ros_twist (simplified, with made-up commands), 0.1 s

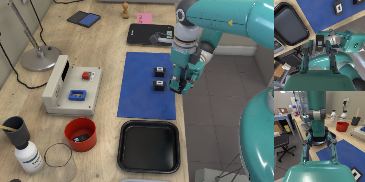R 459 -44 126, 35 94 0, 94 -35 0, 38. L 461 -40 159, 2 1 -100, -36 -93 -2, 38. Camera 464 572 721, 14 -68 -72, -98 -21 0

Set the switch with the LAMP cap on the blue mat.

right_twist: {linear: {x: 0.000, y: 0.000, z: 0.000}, angular: {x: 0.00, y: 0.00, z: 0.00}}
right_gripper: {position: 0.028}
left_twist: {linear: {x: 0.000, y: 0.000, z: 0.000}, angular: {x: 0.00, y: 0.00, z: 0.00}}
left_gripper: {position: 0.000}
